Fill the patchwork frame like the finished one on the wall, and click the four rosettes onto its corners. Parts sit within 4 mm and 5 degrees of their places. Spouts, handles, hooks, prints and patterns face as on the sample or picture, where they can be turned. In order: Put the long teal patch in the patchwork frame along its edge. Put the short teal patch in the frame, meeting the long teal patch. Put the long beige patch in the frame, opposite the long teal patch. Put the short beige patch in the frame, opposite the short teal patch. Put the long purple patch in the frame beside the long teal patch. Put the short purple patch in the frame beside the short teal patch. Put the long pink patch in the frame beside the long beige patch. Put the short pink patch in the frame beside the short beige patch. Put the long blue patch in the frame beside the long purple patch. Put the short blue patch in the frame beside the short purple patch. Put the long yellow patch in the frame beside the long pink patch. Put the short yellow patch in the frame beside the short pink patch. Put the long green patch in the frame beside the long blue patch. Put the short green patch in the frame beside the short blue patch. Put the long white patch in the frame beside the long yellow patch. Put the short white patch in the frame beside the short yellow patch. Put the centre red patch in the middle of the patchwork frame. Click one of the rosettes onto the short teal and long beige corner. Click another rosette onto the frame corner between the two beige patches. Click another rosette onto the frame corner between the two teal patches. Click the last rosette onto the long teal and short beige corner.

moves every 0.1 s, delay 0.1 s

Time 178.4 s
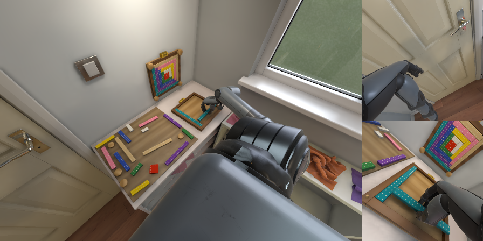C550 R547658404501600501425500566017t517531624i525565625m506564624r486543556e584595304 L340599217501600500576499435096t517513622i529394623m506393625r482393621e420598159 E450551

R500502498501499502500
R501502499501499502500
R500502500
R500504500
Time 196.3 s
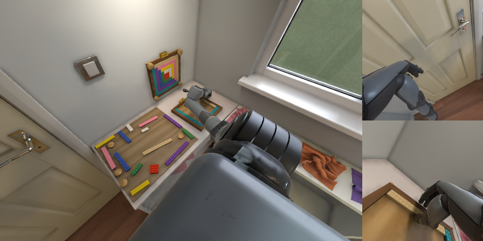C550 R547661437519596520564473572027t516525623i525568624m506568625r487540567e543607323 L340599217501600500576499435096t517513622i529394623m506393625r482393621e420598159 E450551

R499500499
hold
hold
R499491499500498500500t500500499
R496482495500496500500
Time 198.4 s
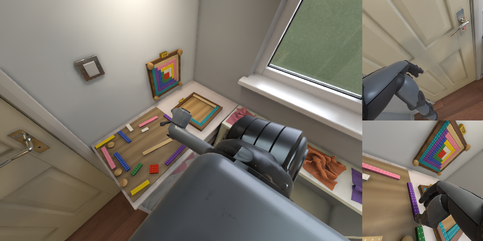C550 R493652372500600509484491598029t517524624i526569624m506570625r487540567e565615284 L340599217501600500576499435096t517513622i529394623m506393625r482393621e420598159 E450551

R467500459496484499500e501500498
R467501459496484499500e498500500
R468503461496484499500e497501501
R471506465497486499500e496502502
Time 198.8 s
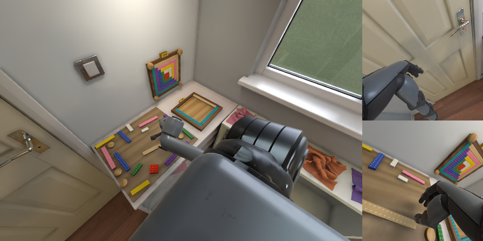C550 R480652357500600504463496593029t517524624i526569624m506570625r487540567e565615283 L340599217501600500576499435096t517513622i529394623m506393625r482393621e420598159 E450551

R480508475498490499500
R488510485498493500500
R495507494
R499504499
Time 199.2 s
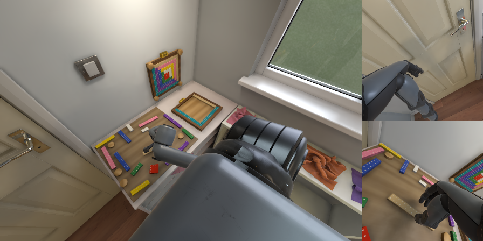C550 R471656345501600501448500586029t517524624i526569624m506570625r487540567e563615284 L340599217501600500576499435096t517513622i529394623m506393625r482393621e420598159 E450551

R500502500500500500500
hold
hold
hold
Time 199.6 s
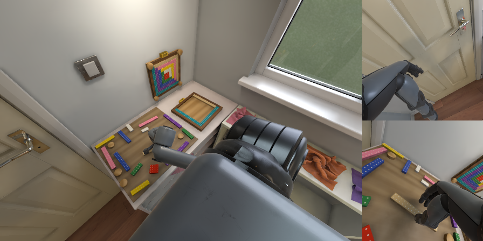C550 R470657345501600501447500585029t517524624i526569624m506570625r487540567e563616284 L340599217501600500576499435096t517513622i529394623m506393625r482393621e420598159 E450551

hold
R501506500
R501512500500500499500
R500514500
R499512500
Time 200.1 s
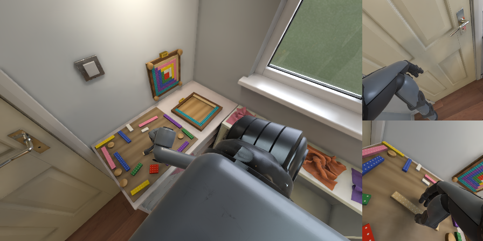C550 R471660345502600500447501585029t517524624i526569624m506570625r487540567e563616284 L340599217501600500576499435096t517513622i529394623m506393625r482393621e420598159 E450551

R500509500
R501507500t500503500i500498500m500497500
R501504500t500505500i500496500m500494500
R500502500
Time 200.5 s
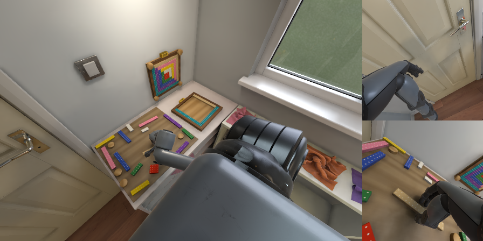C550 R471664345502600500447501585027t517525624i525569624m506568625r487540567e563616283 L340599217501600500576499435096t517513622i529394623m506393625r482393621e420598159 E450551

Rt500504500i500496500m500494500
Rt500504500i500496500m500494500
Rt500499500i500496500m500499499
Rt500501500i500501500m500498499
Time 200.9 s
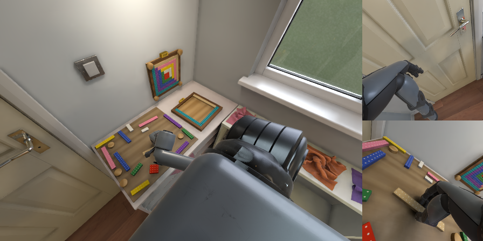C550 R471664345502600501447500585019t517528624i525564625m506563626r487540567e563616283 L340599217501600500576499435096t517513622i529394623m506393625r482393621e420598159 E450551

Rt500506498i500499499m500497498r500500499
Rt501511497i500498499m500495498r500500497
R500499500t501512497i500496499m500494498
R500491500i500495499r500500497
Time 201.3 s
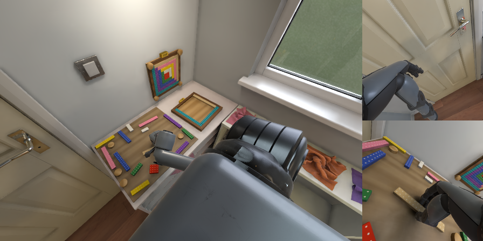C550 R471664345502600500447501585017t517530623i525565624m506563625r487540564e563616283 L340599217501600500576499435096t517513622i529394623m506393625r482393621e420598159 E450551

R501481502t500509498r500500497
R506474510r500500497
R512471520r500500497
R518478533
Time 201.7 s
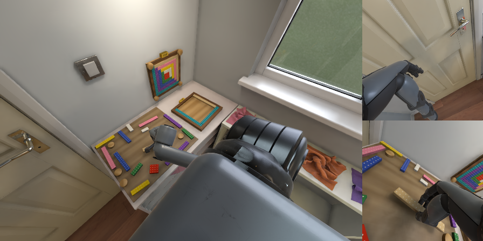C550 R473654349502600501447500585017t517529623i525564624m506563625r487540561e564615286 L340599217501600500576499435096t517513622i529394623m506393625r482393621e420598160 E450551

R523487542t501510497r500500497
R525494545e512490521
R526497546e511489521
R526499546r500501498e509490520
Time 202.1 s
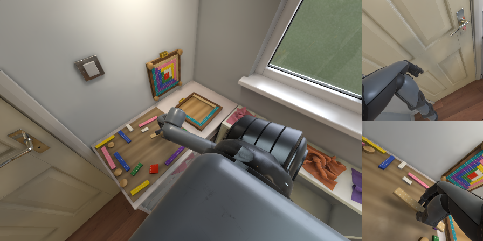C550 R482651365502600500447501585017t517529623i525564624m506563625r487540558e568612292 L340599217501600500576499435096t517513622i529394623m506393625r482393621e420598159 E450551

R526500546e507490519
R526500546e505490519
R526501545r500502499e505489520
R525501545500496500500
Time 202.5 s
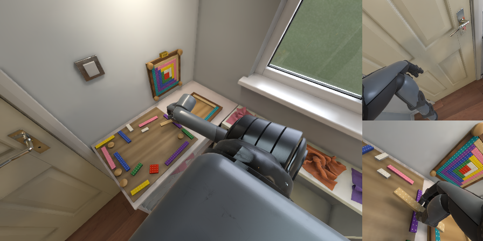C550 R496650387502600500447501585017t517529623i525564624m506563625r487542557e571606303 L340599217501600500576499435096t517513622i529394623m506393625r482393621e420598159 E450551

R525500545500492500500
R526500546501490500500
R526501546501489500500
R526501545500489500500
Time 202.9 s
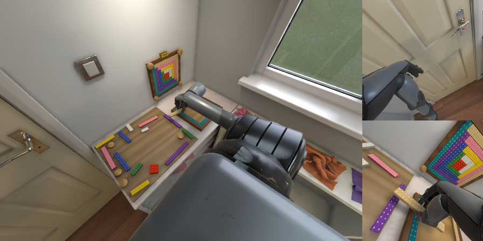C550 R507651407502600501436500576017t517529623i525564624m506563625r486543556e573598316 L340599217501600500576499435096t517513622i529394623m506393625r482393621e420598159 E450551

R526502545500489500500
R524505542500490500500
R520509536500491500500
R512513522501494500500
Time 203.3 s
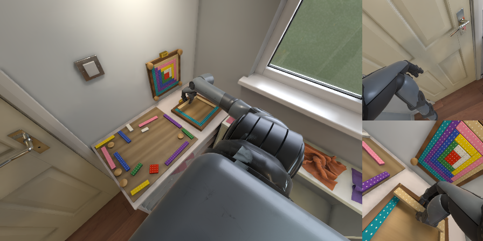C550 R517653425501600500425501566017t517529623i525564624m506563625r486543556e567591328 L339599217501600500576499435096t517513622i529394623m506393625r482393621e420598159 E450551

R506514509
R502510501
R501505499
hold
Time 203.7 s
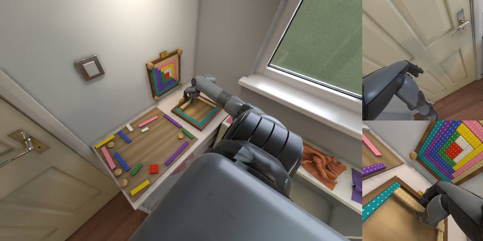C550 R519657428501600501423500564017t517529623i525564624m506563625r486543556e564591330 L340599217501600500576499435096t517513622i529394623m506393625r482393621e420598159 E450551

R500501500
hold
hold
hold
R500503500500498499500
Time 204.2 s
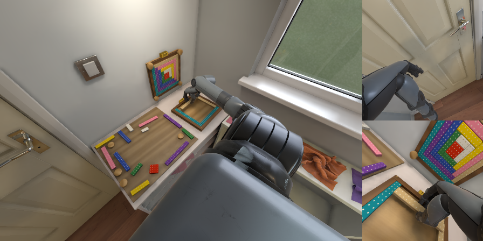C550 R519658427501600501423500564017t517529623i525564624m506563625r486543556e564591330 L340599217501600500576499435096t517513622i529394623m506393625r482393621e420598159 E450551

R499506500499497499500
R499505500
R500503500
R501504500
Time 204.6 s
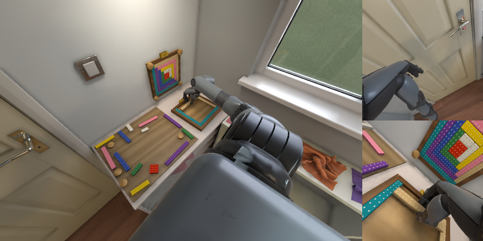C550 R519660427502600500422502562017t517529623i525564624m506563625r486543556e562592331 L340599217501600500576499435096t517513622i529394623m506393625r482393621e420598159 E450551

R500505500
R500506500
R500506500
R500505500
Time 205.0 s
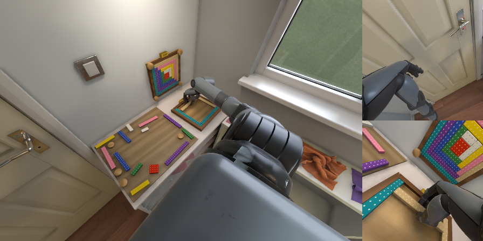C550 R519662428502600500422502562017t517529623i525564624m506563625r486543556e561592331 L340599217501600500576499435096t517513622i529394623m506393625r482393621e420598159 E450551

R500503500t501507498i500497499m500496499
Rt500502500i500499500m500499500
Rt500499500i500501500m500501500
Rt500499500i500501500m500501500
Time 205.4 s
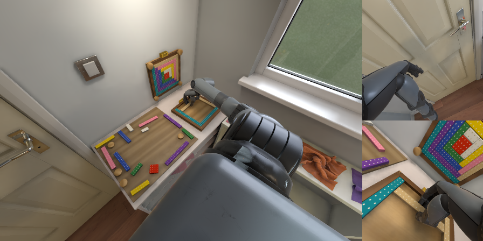C550 R519663428502600500422502562018t517529623i525564624m506563625r486543556e560592331 L340599217501600500576499435096t517513622i529394623m506393625r482393621e420598159 E450551

Rt500499500i500502500m500502500
Rt500498500i500503500m500502500
R500500500
Ri500501500m500503500r500499502
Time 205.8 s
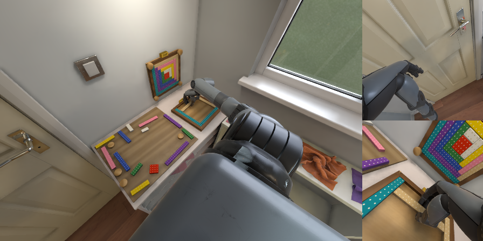C550 R519663428502600500422502562023t517527623i525567624m506565625r486543556e560592331 L340599217501600500576499435096t517513622i529394623m506393625r482393621e420598159 E450551

R500500500501500501500r500498506
R500498499505501507500i500501500r500497507
R501497498510502513500i500501500m500501499r500498507
R501496499512503515500
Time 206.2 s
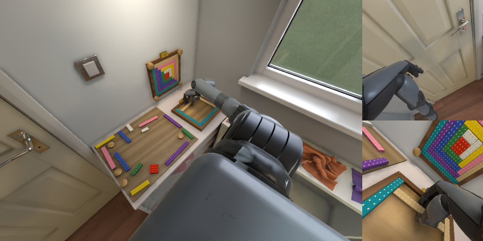C550 R519663427496600506423493563025t517526623i525568624m506568625r487540562e564595327 L340599217501600500576499435096t517513622i529394623m506393625r482393621e420598159 E450551

R500496500511503514500r500500503
R496497503507502509500
R493499506
R492500507
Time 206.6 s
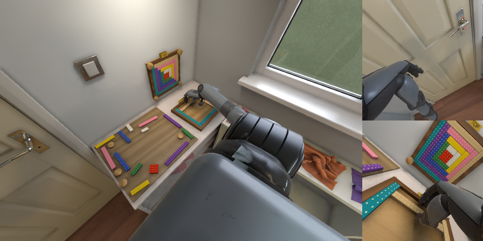C550 R517661429480596520428472563026t517526623i525568624m506568624r487540566e564598323 L339599217501600500576499435096t517513622i529394623m506393625r482393621e419598159 E450551

R492500507
R493500506
R493499506
R494500505
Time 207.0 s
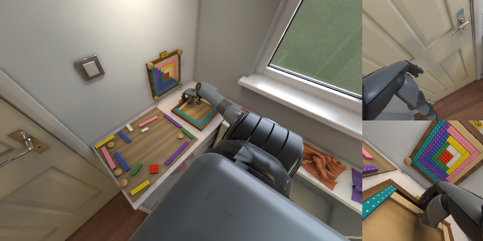C550 R515661431480596519428472563026t517526623i525568624m506568624r487540566e561598325 L340599217501600500576499435096t517513622i529394623m506393625r482393621e420598159 E450551

R496500504
R498500502
R499500500
R502500498
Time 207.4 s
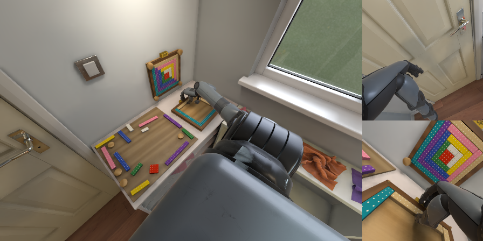C550 R513661433480596519428472563027t517524624i525568624m506568624r487540566e559598327 L340599217501600500576499435096t517513622i529394623m506393625r482393621e420598159 E450551

R504501497t500502500
hold
R501500499r500500501
hold
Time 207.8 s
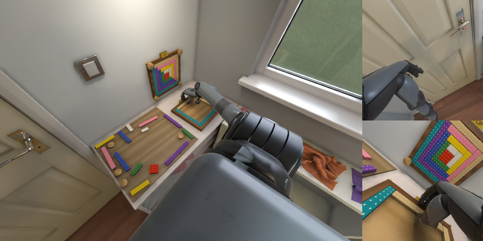C550 R514661432480596519428472563026t517526624i525568624m506568624r487540566e560598326 L340599217501600500576499435096t517513622i529394623m506393625r482393621e420598159 E450551

Rt500499500
R500499499
R500491498
R500482494499500499500
R497481477498500498500
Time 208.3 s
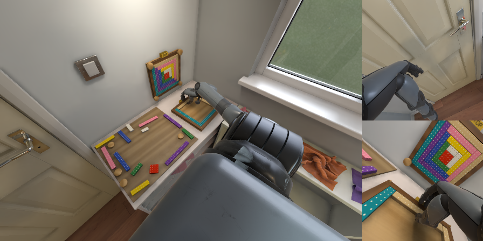C550 R514658431480596519428473563026t517525624i525568624m506568624r487540567e564597325 L340599217501600500576499435096t517513622i529394623m506393625r482393621e420598159 E450551

R494485460498500497500t500499500i500501500m500501500
R492490449497500497500
R492494445497500497500
R491498445497500497500
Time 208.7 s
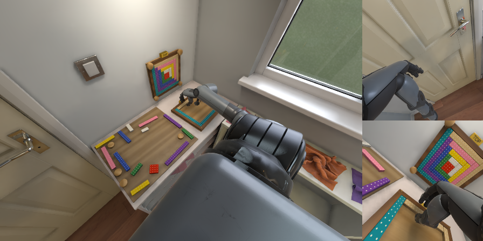C550 R511652414485598516427478564028t517524624i526569624m506569624r487540567e576598311 L339599217501600500576499435096t517513622i529394623m506393625r482393621e419598159 E450551

R491500445497500497500
R491501445496500497500e510509463
R491500445496500497500
R491500445497499497500
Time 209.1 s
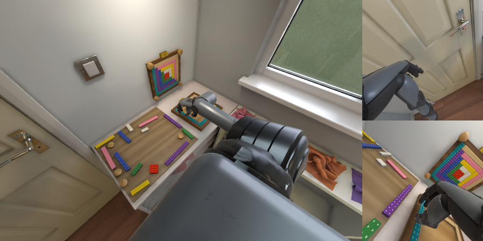C550 R507652393489599512426484565028t517524624i526569624m506569624r487540567e581601298 L340599217501600500576499435096t517513622i529394623m506393625r482393621e420598159 E450551

R492500445497499497500
R491500445496500497500
R491500446496500497500
R491501446497499496500
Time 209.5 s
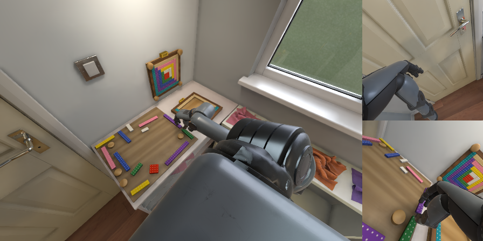C550 R503652366494600507425491566028t517524624i526569624m506569624r487540567e583603279 L340599217501600500576499435096t517513622i529394623m506393625r482393621e420598159 E450551

R492501446497499496500
R492503448497500497500
R493505454497500497500
R494508467497500498500
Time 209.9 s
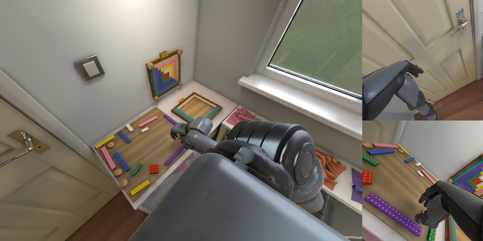C550 R499653343499600503425498566028t517524624i526569624m506569624r487540567e582602264 L340599217501600500576499435096t517513622i529394623m506393625r482393621e420598159 E450551

R497510480
R498508492
R500505498
hold
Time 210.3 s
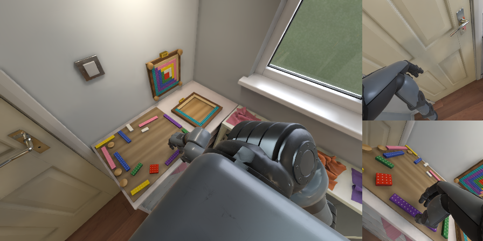C550 R498656335501600501425500566028t517524624i526569624m506569624r487540567e582602260 L340599217501600500576499435096t517513622i529394623m506393625r482393621e420598159 E450551

R500501500
hold
hold
hold
R501506500500499499500
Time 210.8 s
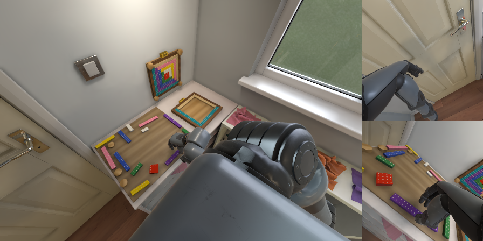C550 R498657335501600501425500566028t517524624i526569624m506569624r487540567e582602260 L340599217501600500576499435096t517513622i529394623m506393625r482393621e420598159 E450551

R501512499
R501513499
R500512500
R500509501
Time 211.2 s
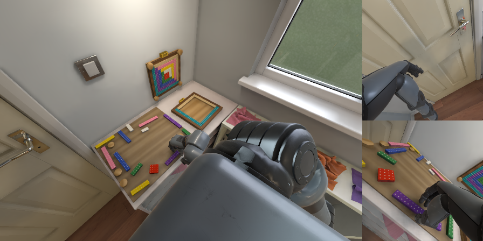C550 R498662335502600501424501565028t517524624i526569624m506569624r487540567e581602260 L340599217501600500576499435096t517513622i529394623m506393625r482393621e420598159 E450551

R500506500t500503500i500498500m500498500
R500503500t500506500i500496500m500496500
R500502500i500496500m500496500
Rt500505500i500496500m500496500
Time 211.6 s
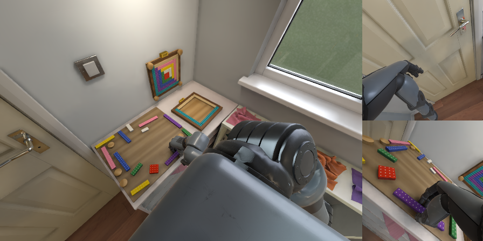C550 R498664335502600501424501565021t517529624i525566625m506566624r487540567e580603260 L340599217501600500576499435096t517513622i529394623m506393625r482393621e420598159 E450551

Rt500504500i500495500m500496500
Rt500501500i500499500m500501500
Rt501504498i500499499m500499499r500500499
Rt501509498i500497499m500497499r500500497
Rt501511497i500495499m500495499
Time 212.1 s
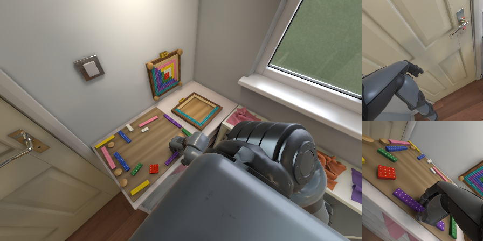C550 R498664335502600501424501565018t517530623i525565624m506565624r487540566e580603260 L340599217501600500576499435096t517513622i529394623m506393625r482393621e420598159 E450551

R500498500r500500497
R500490500t501510497i500494498m500495498r500500497
R500481501500501500500r500500497
R501472503500507500500r500500497
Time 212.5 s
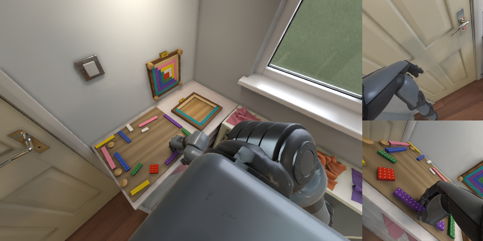C550 R498660335502600501425501566017t517531623i525565624m506564624r487540562e581602260 L340599217501600500576499435096t517513622i529394623m506393625r482393621e420598159 E450551

R501466505500514500500r500500497
R500465510500517500500
R500468517500518499500r500501497e487512507
R500474524500519499500e486515517
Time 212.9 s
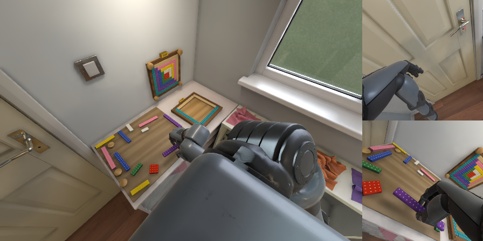C550 R499646340502600501442501581017t517531623i525564624m506564624r487540559e576606258 L340599217501600500576499435096t517513622i529394623m506393625r482393621e420598160 E450551

R501479530500519500500
R501485533500518500500e478519523
R502489535500518500500r500502499e480517528
R503493536500518500500e482513530
